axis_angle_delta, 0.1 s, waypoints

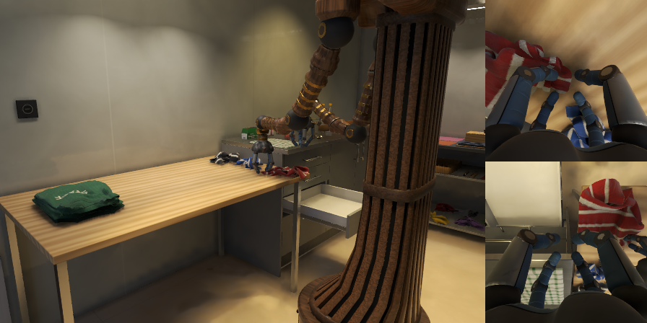R 584 -322 959, 9 0 -100, 72 69 6, 40, tips 0 -30 179, 30 0 179, 0 30 179, -30 0 179. L 694 -84 820, -1 0 -100, 2 100 0, 53, tips 0 36 179, 36 0 179, 0 -36 179, -37 0 179. Base. Camera -572 1440 1319, 67 -71 -22, -73 -68 0

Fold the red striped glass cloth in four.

right position: 0.0 0.0 0.0; rotation: -0.37 -0.93 -0.04 0.6; gripper: 3.9; thumb: 0.0 0.1 -0.1; index: -0.1 0.0 -0.1; middle: 0.0 -0.1 -0.1; ring: 0.0 0.0 0.1
left position: 0.0 0.0 -0.4; rotation: -0.02 -1.00 0.07 0.6; gripper: 5.2; thumb: 0.0 -0.1 -0.1; index: 0.1 -0.1 0.1; middle: 0.0 0.2 -0.1; ring: 0.0 0.0 0.0
base: 0.0 0.0 0.0
